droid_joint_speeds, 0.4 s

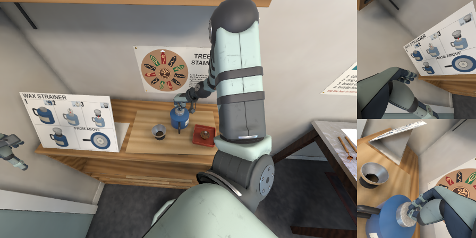R joints 143 21 -41 120 -43 7 -53, 441 -380 142, 7 -1 -100, 96 26 6, 0, tips 13 31 104, 18 41 104, 2 47 105, -11 39 102. L joints 136 36 64 107 68 -1 -21, 532 174 298, 0 0 -100, -100 0 0, 81, tips 13 10 103, 18 -89 104, 3 -89 105, -11 -90 102. Torso joints 794. Base. Head -44 52. Camera 108 -52 660, 44 -42 -79, -69 -72 0

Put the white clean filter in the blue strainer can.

[-0.01, 0.04, -0.02, -0.06, -0.06, -0.11, -0.11, 1.00, 0.007, -0.025, 0.008, 0.000, 0.005, 0.001, -0.004, 0.023, 0.010, 0.000, 0.000, 0.000, 0.00, 0.00, 0.00, 0.00, 0.00, 0.00, 0.00, 0.00, 0.000, 0.000, 0.000, 0.000, 0.000, 0.000, 0.000, 0.000, 0.000, 0.000, 0.000, 0.000, 0.000, 0.000, 0.000, 0.000, 0.00, 0.00]
